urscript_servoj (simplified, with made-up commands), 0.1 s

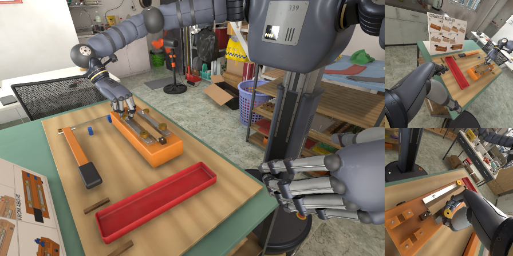R joints 81 42 -96 59 127 -84 -106, 561 -274 98, 1 0 -100, -44 90 0, 18, tips 15 30 124, 24 62 125, 6 64 125, -10 43 56, -22 42 50. L joints 34 49 -6 87 101 -90 20, 516 297 256, -36 -74 -57, -93 31 18, 96, tips 15 12 123, 21 -106 124, 4 -106 125, -13 -107 122, -28 -104 102. Torso joints 730. Base. Camera 765 372 441, -51 -67 -54, -78 63 -3
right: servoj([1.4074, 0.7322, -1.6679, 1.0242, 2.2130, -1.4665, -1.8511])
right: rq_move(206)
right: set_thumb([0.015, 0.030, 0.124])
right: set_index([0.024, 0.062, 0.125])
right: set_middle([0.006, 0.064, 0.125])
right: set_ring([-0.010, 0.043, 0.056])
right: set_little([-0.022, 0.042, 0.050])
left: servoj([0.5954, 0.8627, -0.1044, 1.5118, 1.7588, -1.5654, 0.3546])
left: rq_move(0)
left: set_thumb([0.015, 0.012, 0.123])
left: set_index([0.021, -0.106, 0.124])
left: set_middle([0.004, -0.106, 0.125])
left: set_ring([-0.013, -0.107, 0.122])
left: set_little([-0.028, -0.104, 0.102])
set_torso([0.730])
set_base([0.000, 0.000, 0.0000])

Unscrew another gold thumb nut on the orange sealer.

right: servoj([1.4099, 0.6174, -1.6664, 0.8766, 2.1578, -1.6580, -2.0935])
right: rq_move(245)
right: set_thumb([0.014, 0.040, 0.121])
right: set_index([0.023, 0.057, 0.124])
right: set_middle([0.006, 0.060, 0.123])
right: set_little([-0.021, 0.042, 0.050])
